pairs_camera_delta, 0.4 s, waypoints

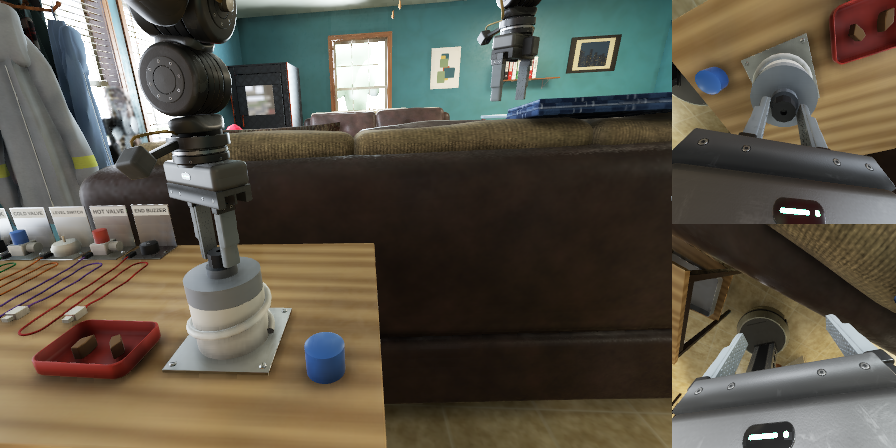R 400 -298 770, 5 94 33, 77 -25 59, 110. L -154 38 440, 5 94 34, -79 -17 59, 39. Camera 311, -5 -94 -33

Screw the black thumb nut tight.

R: position x=+0 y=+0 z=+0 rotation rx=+0.0 ry=+0.1 rz=+0.0 | L: position x=+0 y=+0 z=+0 rotation rx=-2.8 ry=-54.5 rz=-19.3
